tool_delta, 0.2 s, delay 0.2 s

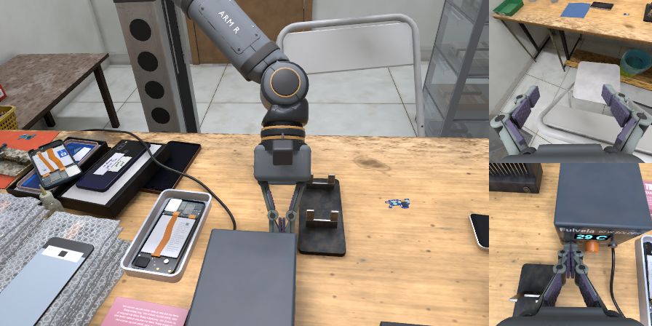R 24 410 332, -7 75 -66, -99 0 10, 0. L 391 239 1057, 29 63 -72, -95 11 -29, 106. Camera 445, -4 61 79, 100 7 0

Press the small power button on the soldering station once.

R500500501500500500501 L501500501500500500500
